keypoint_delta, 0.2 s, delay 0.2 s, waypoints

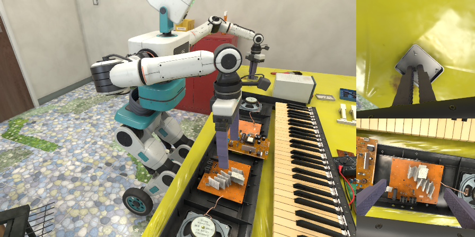R 147 385 494, 13 99 -5, -41 0 -91, 128. L 516 501 1460, 0 100 0, 46 0 -89, 10. Base. Camera 516, 0 50 87, 100 0 0

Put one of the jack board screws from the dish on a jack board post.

R500500501499501500499501500 L503488502501500499501500499 B500500500
